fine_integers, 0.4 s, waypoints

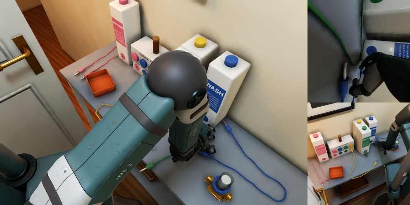R 560 190 11, 69 -28 -67, 38 93 0, 22, tips 17 21 107, 17 72 108, 6 44 74. Base. Camera 234 -94 760, 16 58 -80, 96 -27 -1
55986,18996,1115,4480,22681,-1958,2177,1712,2119,10652,1685,7225,10772,609,4367,7424,0,0,0

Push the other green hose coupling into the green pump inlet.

54635,18519,4497,5316,23447,-1893,2320,1673,2046,10654,1643,7285,10768,658,4367,7473,5,0,-1
